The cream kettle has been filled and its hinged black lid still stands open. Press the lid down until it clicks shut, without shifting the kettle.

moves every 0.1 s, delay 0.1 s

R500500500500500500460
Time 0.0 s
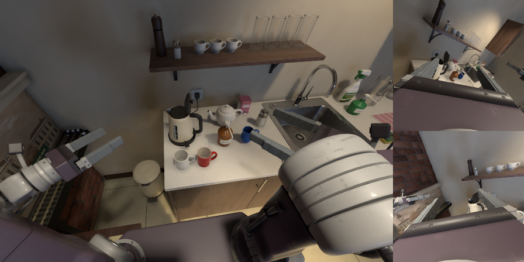C548 R540576326428507569569501572110e533543267 L433597331560509580578469445110e432545260

R498503506499500498460
R494507514498500496460
R489513524497500492460
R486518533496501489460
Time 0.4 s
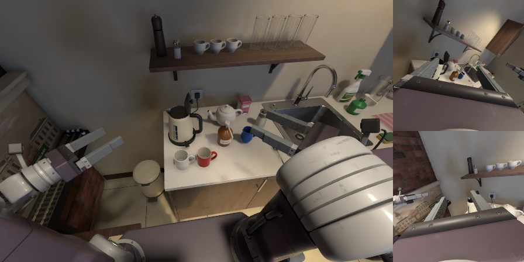C548 R538579329428511569569500572055e533543266 L433597331560509580578469445110e432545260

R484522539495501487460
R482524543495501485500
R482525545495502484500
R482526545495502484500
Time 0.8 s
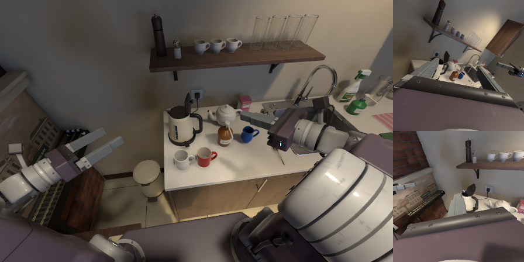C548 R530588346432529567568491573000e532544262 L433597331560509580578469445110e432545260

R483526544495502485500
R483526544495502485500
R482526544495502484500
R482526544495502484500
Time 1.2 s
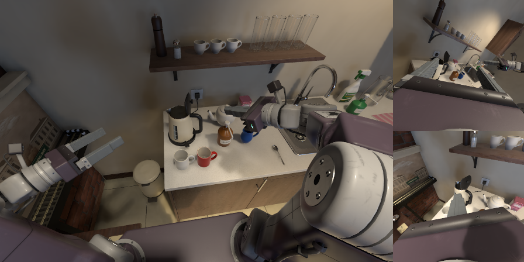C548 R522599365441548565566482573000e538543265 L433597331560509580578469445110e432545260

R482526544495502484500
R482527544495502484500
R482527543496502485500
R482527542496501485500
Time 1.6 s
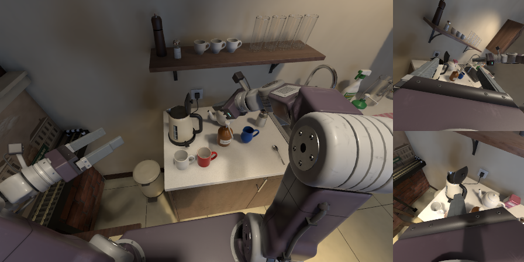C548 R514611383455566561561473574000e541544280 L433597331560509580578469445110e432545259

R481528541495501485500
R481529541495501484500
R482528538496501485500
R484527532497501487500
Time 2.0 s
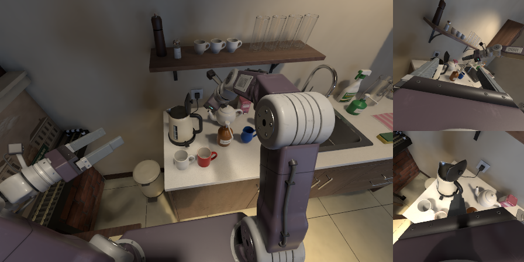C548 R506623400472579555555466576000e536550299 L433597331560509580578469445110e432545259

R487523524498501490500
R490518516499501492500
R494511509500501495500
hold
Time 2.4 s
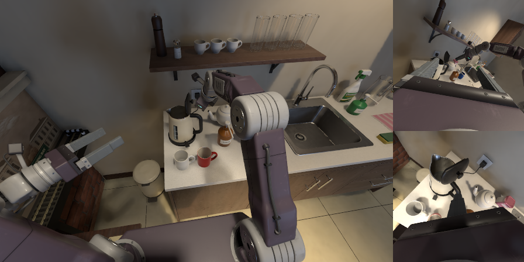C548 R501633409484584552551462577000e528560312 L433597331560509580578469445110e432545259

R501500500
R502500499500500500500
hold
hold
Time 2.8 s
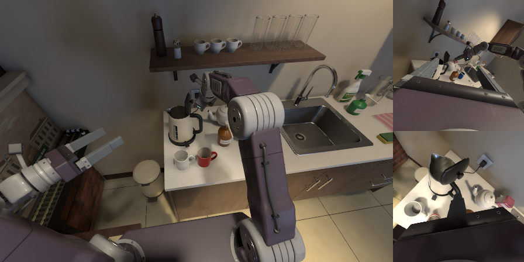C548 R500633410485584552551461577000e527561314 L433597331560509580578469445110e432545259

hold
L501499499
R501498498
hold
R501498498
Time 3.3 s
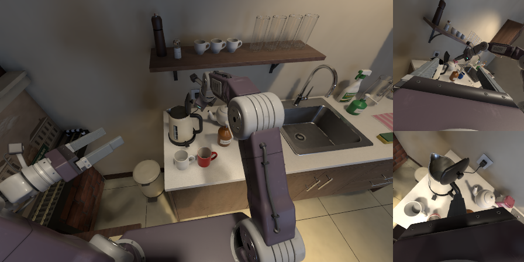C548 R501633410485584552551461577000e527561314 L433597331560509580578469445110e432545259

hold
hold
R500500500
R494501504500499500500
R486503509
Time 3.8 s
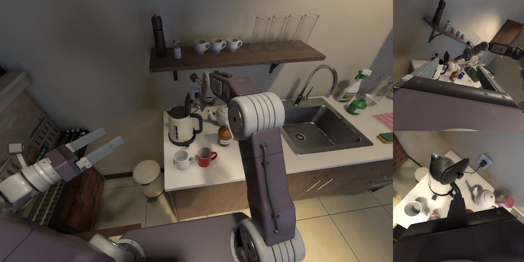C548 R501633410485584552551461577000e527561314 L433597331560509580578469445110e432545259

R478505512501499501500
R473507512501498501500
R470507509502498500500
R469507506502497500500
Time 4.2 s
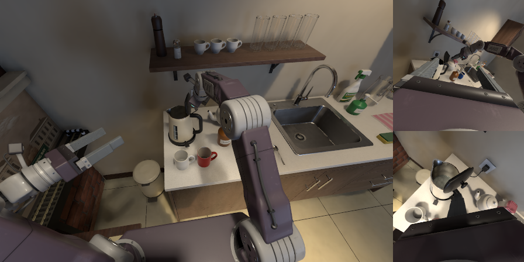C548 R492635414483584552549462578000e523567319 L433597331560509580578469445110e432545259

R469508505502496501500
R469510505502495502500
R470513505502495502500
R473515505503495501500
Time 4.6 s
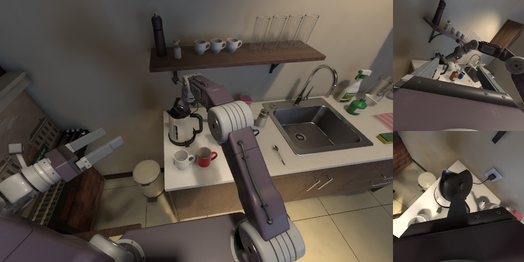C548 R479639417480583553545460580000e517575322 L433597331560509580578469445110e432545259

R476517503503495501500
R481517502502495501500
R486515501502496501500
R491514500502497501500
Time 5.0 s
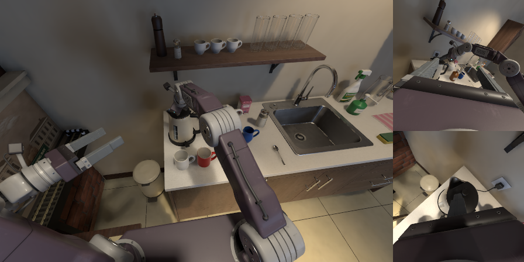C548 R468647418476581553540458582000e512582325 L433597331560509580578469445110e432545259

R495512500
R499510500
R501509499
R501506499
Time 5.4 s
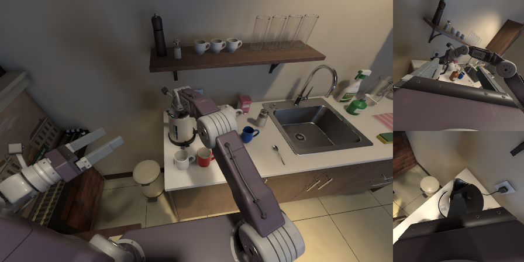C548 R465651419473579555538457581000e511584326 L433597331560509580578469445110e432545260

R501495499
R500484500
R500483500
R501490498
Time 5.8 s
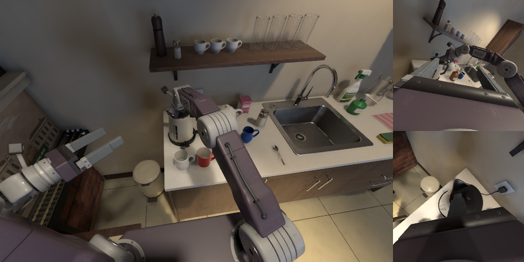C548 R465649419474580554538457582000e511584325 L433597331560509580578469445110e432545259

hold
hold
hold
hold
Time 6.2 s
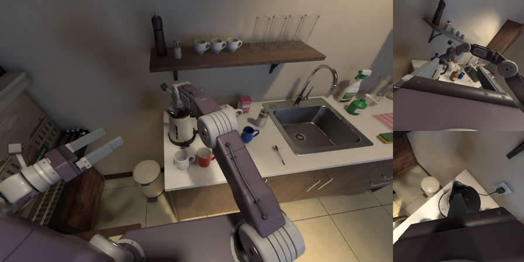C548 R465646419474580554538457582000e511583325 L433597331560509580578469445110e432545259

hold
R502499500
hold
hold
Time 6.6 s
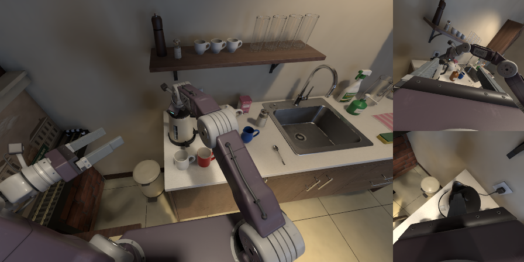C548 R465646419474580554538457582000e511583325 L433597331560509579578469445110e432545259

hold
hold
R504487492500500500540
R508475484500500500540
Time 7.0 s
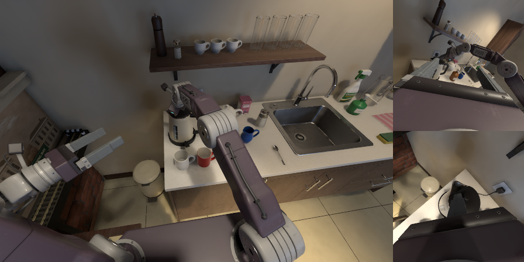C548 R465646419474580554538457582000e511583325 L433597331560509580578469445110e432545259

R513468474500500500540
R516467467500500500540
R519469463499500500540
R519473462499500500540
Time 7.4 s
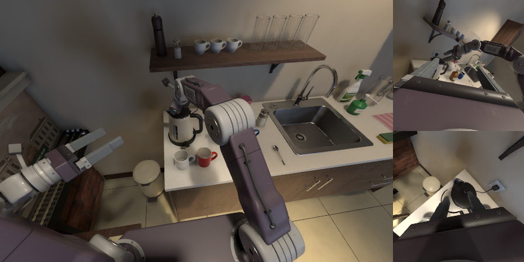C548 R470633408473579555539457581067e516568317 L433597331560509579578469445110e432545259

R517479467499500500530
R514485474
R508492485
R504498494
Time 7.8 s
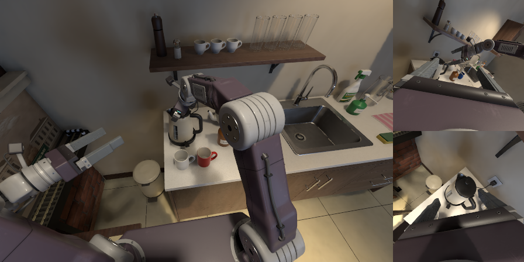C548 R477625397473579555539457582109e522556305 L433597331560509579578469445110e432545259

hold
hold
R501499499
hold
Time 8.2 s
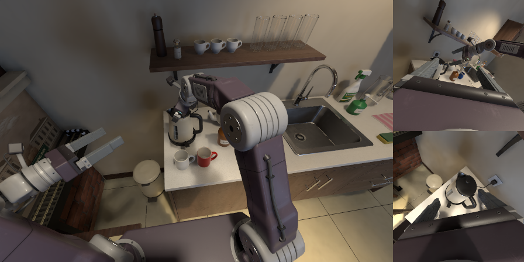C548 R477625396473580554539458582109e522555303 L433597331560509580578469445110e432545259

hold
R501498498
hold
hold
hold
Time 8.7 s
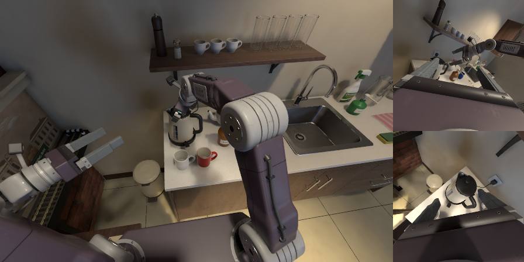C548 R477625395473580554538458582109e522555303 L433597331560509580578469445110e432545259

hold
hold
hold
hold
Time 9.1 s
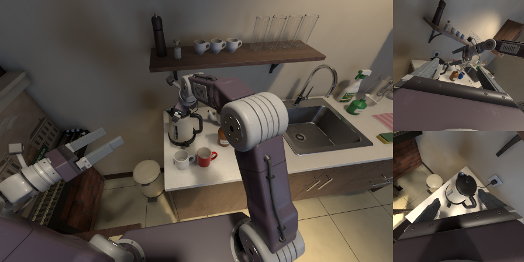C548 R477625395473580554538458582109e522555303 L433597331560509580578469445110e432545259

hold
hold
hold
hold
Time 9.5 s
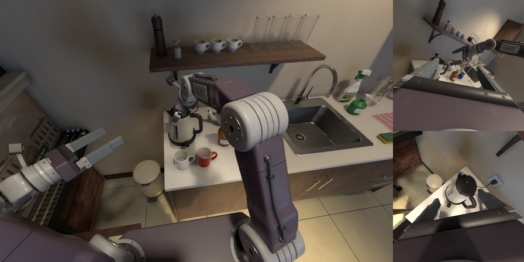C548 R477625395473580554538458582109e522555303 L433597331560509580578469445110e432545259

done
